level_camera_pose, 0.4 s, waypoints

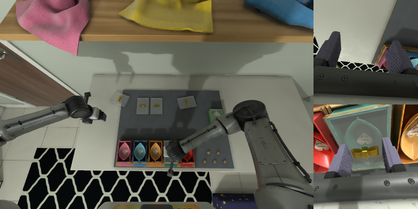R 83 753 4, 0 100 0, -100 0 1, 54. L -335 656 177, 0 100 0, 100 0 -1, 81. Base. Head 0 69. Camera 823, 0 93 36, 100 0 0
R521688251500600500400500501054 L416664294500600500600500499081 B500500500 E500500

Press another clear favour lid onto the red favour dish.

R523681256500600499401500513058
